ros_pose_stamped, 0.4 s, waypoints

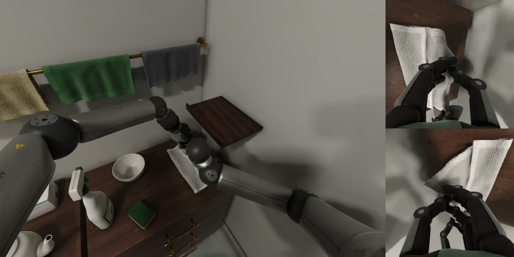R 559 -122 126, 47 -21 -86, -32 86 -38, 1, tips 0 -6 145, 23 -2 144, 0 13 148, -23 -7 143. L 689 -67 124, 28 -38 -88, 31 -83 46, 1, tips 0 6 144, 23 5 143, 0 -13 149, -23 -16 144. Base. Head -8 42. Camera 139 -12 706, 73 -10 -67, -14 -99 0
right_pose: {position: {x: 0.5591, y: -0.1217, z: 0.1261}, orientation: {x: -0.207, y: 0.942, z: -0.157, w: 0.213}}
right_gripper: {position: 0.0009}
right_thumb: {thumb_x: 0.0000, thumb_y: -0.0061, thumb_z: 0.1446}
right_index: {index_x: 0.0230, index_y: -0.0021, index_z: 0.1441}
right_middle: {middle_x: 0.0000, middle_y: 0.0126, middle_z: 0.1480}
right_ring: {ring_x: -0.0230, ring_y: -0.0068, ring_z: 0.1432}
left_pose: {position: {x: 0.6891, y: -0.0674, z: 0.1238}, orientation: {x: 0.951, y: 0.188, z: 0.105, w: 0.221}}
left_gripper: {position: 0.0010}
left_thumb: {thumb_x: 0.0000, thumb_y: 0.0060, thumb_z: 0.1437}
left_index: {index_x: 0.0230, index_y: 0.0051, index_z: 0.1434}
left_middle: {middle_x: 0.0000, middle_y: -0.0127, middle_z: 0.1487}
left_ring: {ring_x: -0.0230, ring_y: -0.0164, ring_z: 0.1444}
base: {forward: 0.0000, left: 0.0000, turn_left: 0.000}
head: {pan: -0.139, tilt: 0.732}

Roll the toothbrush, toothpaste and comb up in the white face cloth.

right_pose: {position: {x: 0.5495, y: -0.0995, z: 0.1269}, orientation: {x: -0.198, y: 0.955, z: -0.107, w: 0.191}}
right_gripper: {position: 0.0000}
right_thumb: {thumb_x: 0.0000, thumb_y: 0.0082, thumb_z: 0.1369}
right_index: {index_x: 0.0230, index_y: -0.0034, index_z: 0.1435}
right_middle: {middle_x: 0.0000, middle_y: -0.0001, middle_z: 0.1436}
right_ring: {ring_x: -0.0230, ring_y: -0.0078, ring_z: 0.1428}
left_pose: {position: {x: 0.6792, y: -0.0437, z: 0.1258}, orientation: {x: 0.957, y: 0.188, z: 0.101, w: 0.196}}
left_gripper: {position: 0.0000}
left_thumb: {thumb_x: 0.0000, thumb_y: -0.0054, thumb_z: 0.1378}
left_index: {index_x: 0.0230, index_y: 0.0051, index_z: 0.1426}
left_middle: {middle_x: 0.0000, middle_y: 0.0034, middle_z: 0.1427}
left_ring: {ring_x: -0.0230, ring_y: -0.0171, ring_z: 0.1444}
base: {forward: 0.0001, left: -0.0002, turn_left: 0.000}
